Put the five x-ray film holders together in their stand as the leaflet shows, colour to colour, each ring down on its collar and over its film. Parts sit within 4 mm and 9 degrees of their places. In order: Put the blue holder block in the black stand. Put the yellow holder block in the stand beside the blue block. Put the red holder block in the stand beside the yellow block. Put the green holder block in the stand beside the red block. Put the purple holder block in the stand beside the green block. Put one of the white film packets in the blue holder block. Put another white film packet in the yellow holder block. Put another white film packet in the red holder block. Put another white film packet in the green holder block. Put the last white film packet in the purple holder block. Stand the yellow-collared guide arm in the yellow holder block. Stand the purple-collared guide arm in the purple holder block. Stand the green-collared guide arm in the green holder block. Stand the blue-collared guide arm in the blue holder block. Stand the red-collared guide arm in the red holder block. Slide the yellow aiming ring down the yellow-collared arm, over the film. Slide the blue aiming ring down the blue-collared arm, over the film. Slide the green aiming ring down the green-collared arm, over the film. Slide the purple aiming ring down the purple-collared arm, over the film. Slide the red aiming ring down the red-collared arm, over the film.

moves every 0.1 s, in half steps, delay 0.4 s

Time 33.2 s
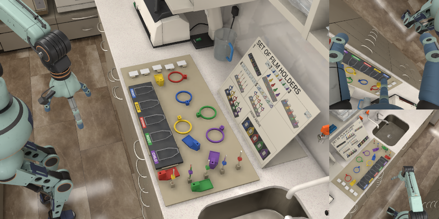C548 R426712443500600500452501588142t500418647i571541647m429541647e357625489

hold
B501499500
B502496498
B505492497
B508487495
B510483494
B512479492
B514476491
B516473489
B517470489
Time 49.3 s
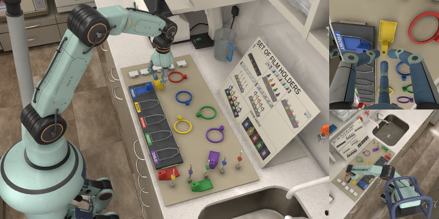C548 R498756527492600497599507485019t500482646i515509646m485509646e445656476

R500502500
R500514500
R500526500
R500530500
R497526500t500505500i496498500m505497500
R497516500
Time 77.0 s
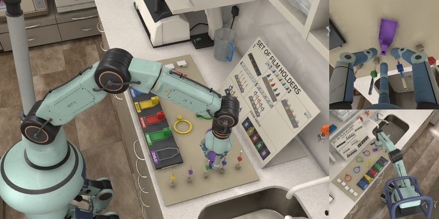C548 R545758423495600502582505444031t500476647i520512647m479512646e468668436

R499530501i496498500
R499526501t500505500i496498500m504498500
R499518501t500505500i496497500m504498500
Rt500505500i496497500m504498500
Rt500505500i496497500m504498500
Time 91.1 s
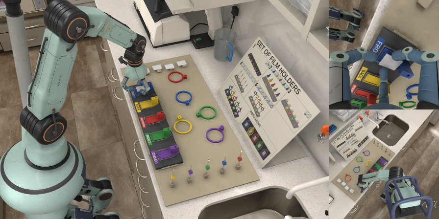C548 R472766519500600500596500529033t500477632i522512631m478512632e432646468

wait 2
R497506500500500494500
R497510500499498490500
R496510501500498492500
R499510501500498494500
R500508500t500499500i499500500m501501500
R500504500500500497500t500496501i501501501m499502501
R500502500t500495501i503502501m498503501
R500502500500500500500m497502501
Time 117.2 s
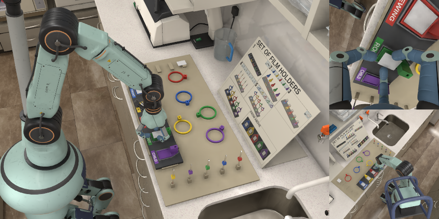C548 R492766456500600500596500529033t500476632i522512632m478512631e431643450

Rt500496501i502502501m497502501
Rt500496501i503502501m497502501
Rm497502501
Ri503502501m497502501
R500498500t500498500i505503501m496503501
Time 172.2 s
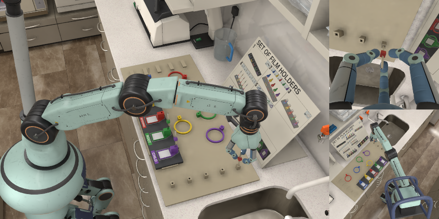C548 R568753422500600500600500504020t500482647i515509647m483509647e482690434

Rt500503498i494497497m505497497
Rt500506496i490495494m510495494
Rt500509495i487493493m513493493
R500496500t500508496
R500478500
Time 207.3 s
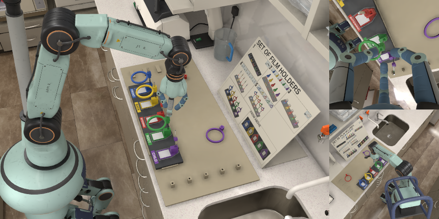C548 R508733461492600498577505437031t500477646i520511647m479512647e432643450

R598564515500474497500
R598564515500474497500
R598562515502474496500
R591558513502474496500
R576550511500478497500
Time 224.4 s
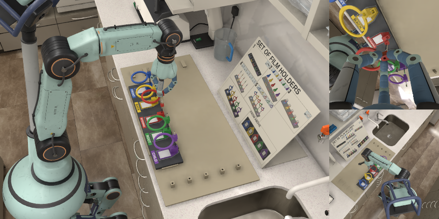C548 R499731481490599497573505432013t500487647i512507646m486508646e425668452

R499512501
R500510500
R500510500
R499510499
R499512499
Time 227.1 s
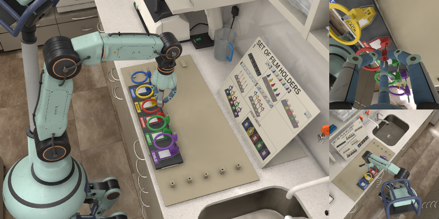C548 R499744481489599497574506433014t500486647i513508646m485508647e426668452

R500490500
R500472500
R500454500
R497442500
R494436500
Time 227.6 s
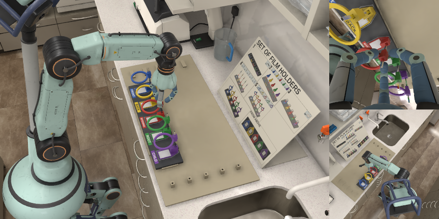C548 R499744481489599497574506433026t500479646i518510647m481511646e426668452

R489438497500500500500
R469438490500500497500t500488500i511506500m490506500
R441440481502500493500t500481500i517510500m483509500
R422440474503500489500
R416440474503500489500t500490500
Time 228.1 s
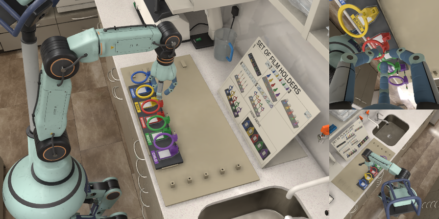C548 R498731481490599497574506433026t500479646i518510647m482511646e424667452

R427450477503500492500
R450466484503500494500
R473480492
R489492497500500500500
hold
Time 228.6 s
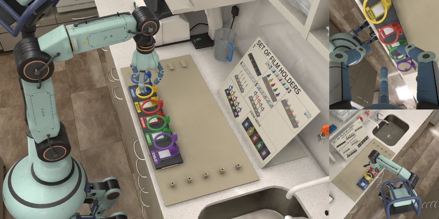C548 R483715476497600499574501433062t500461647i533519647m466519647e406663444

hold
hold
hold
hold
hold
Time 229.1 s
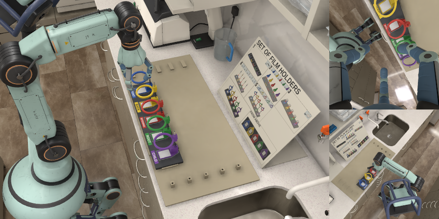C548 R475710474500600500574500433065t500460647i535520647m465520646e397663440

hold
hold
hold
hold
hold
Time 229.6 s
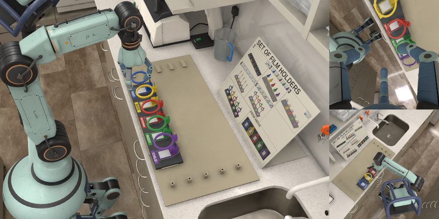C548 R476710474500600500574500433065t500460647i535520647m465520646e397663440

hold
hold
hold
hold
hold
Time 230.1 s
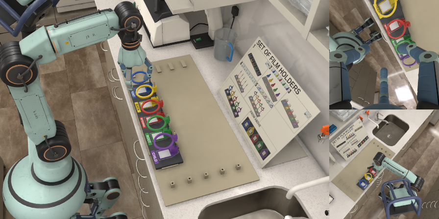C548 R476710474500600500574500433065t500460647i535520647m465520646e397663440

done
